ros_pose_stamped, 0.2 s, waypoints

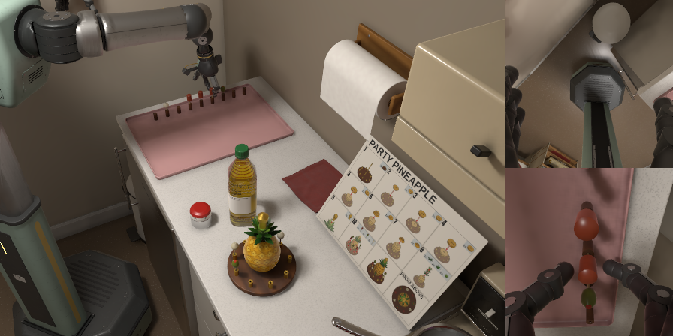R 615 -375 65, 9 -6 -99, 62 79 1, 28, tips 0 -24 145, 23 98 133, 0 22 147, -23 103 129. L 570 125 308, 0 0 -100, 0 -100 0, 126, tips 0 76 145, 23 -74 147, 0 -74 147, -23 -74 147. Base. Camera -794 -1083 1113, 68 26 -68, 36 -93 0
right_pose: {position: {x: 0.6150, y: -0.3750, z: 0.0655}, orientation: {x: 0.325, y: 0.944, z: -0.014, w: 0.051}}
right_gripper: {position: 0.0279}
right_thumb: {thumb_x: 0.0000, thumb_y: -0.0241, thumb_z: 0.1446}
right_index: {index_x: 0.0230, index_y: 0.0977, index_z: 0.1334}
right_middle: {middle_x: 0.0000, middle_y: 0.0216, middle_z: 0.1466}
right_ring: {ring_x: -0.0230, ring_y: 0.1026, ring_z: 0.1291}
left_pose: {position: {x: 0.5703, y: 0.1249, z: 0.3084}, orientation: {x: -1.000, y: 0.000, z: 0.001, w: 0.001}}
left_gripper: {position: 0.1261}
left_thumb: {thumb_x: 0.0000, thumb_y: 0.0757, thumb_z: 0.1449}
left_index: {index_x: 0.0230, index_y: -0.0741, index_z: 0.1465}
left_middle: {middle_x: 0.0000, middle_y: -0.0741, middle_z: 0.1465}
left_ring: {ring_x: -0.0230, ring_y: -0.0741, ring_z: 0.1465}
base: {forward: 0.0000, left: 0.0000, turn_left: 0.000}

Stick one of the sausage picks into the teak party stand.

right_pose: {position: {x: 0.6149, y: -0.3750, z: 0.0655}, orientation: {x: 0.325, y: 0.944, z: -0.015, w: 0.051}}
right_gripper: {position: 0.0193}
right_thumb: {thumb_x: 0.0000, thumb_y: -0.0204, thumb_z: 0.1446}
right_index: {index_x: 0.0230, index_y: 0.1023, index_z: 0.1288}
right_middle: {middle_x: 0.0000, middle_y: 0.0173, middle_z: 0.1467}
right_ring: {ring_x: -0.0230, ring_y: 0.1030, ring_z: 0.1286}
left_pose: {position: {x: 0.5701, y: 0.1248, z: 0.3083}, orientation: {x: -1.000, y: 0.000, z: 0.001, w: 0.001}}
